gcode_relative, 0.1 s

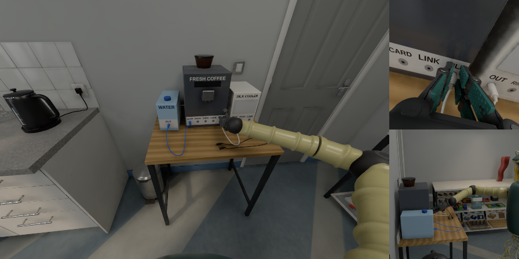R 912 -185 73, 91 7 -41, 7 -100 -1, 15. Camera 138 0 536, 82 0 -57, 1 -100 0

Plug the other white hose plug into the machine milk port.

G91 G1 X2.8 Y0.6 Z-0.2 A0.0 B0.0 C0.0 S0.0
